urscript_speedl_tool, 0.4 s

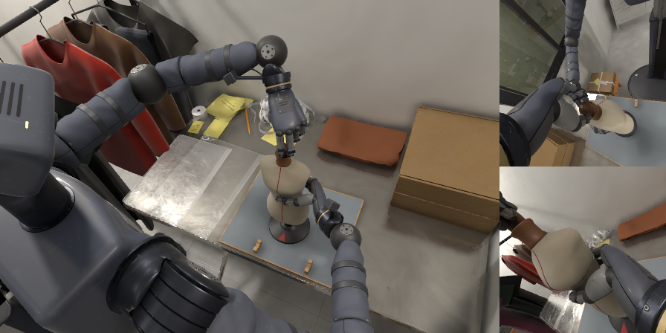R -5 775 566, -89 17 43, 43 -1 90, 70, tips 15 4 125, 21 89 126, 4 88 125, -13 86 121, -28 106 101. L -5 612 569, 0 100 -1, -21 1 98, 19, tips 15 -29 124, 24 -64 125, 5 -63 125, -10 -43 56, -22 -42 51. Base. Camera 1005, -11 76 64, 99 14 0

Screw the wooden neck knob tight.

speedl(in_tool([0.000, 0.000, 0.000, 0.00, 0.00, 0.00]), a=5) # right
rq_move(109) # right
set_thumb([0.000, 0.000, 0.000]) # right
set_index([0.000, 0.000, 0.000]) # right
set_middle([0.000, 0.000, 0.000]) # right
set_ring([0.000, 0.000, 0.000]) # right
set_little([0.000, 0.000, 0.000]) # right
speedl(in_tool([0.001, -0.001, 0.000, 0.00, 0.00, 0.01]), a=5) # left
rq_move(242) # left
set_thumb([-0.003, 0.017, 0.009]) # left
set_index([0.001, -0.007, 0.003]) # left
set_middle([0.002, -0.007, 0.004]) # left
set_ring([0.000, 0.000, 0.000]) # left
set_little([0.000, 0.000, 0.000]) # left
set_base([0.000, 0.000, 0.000])
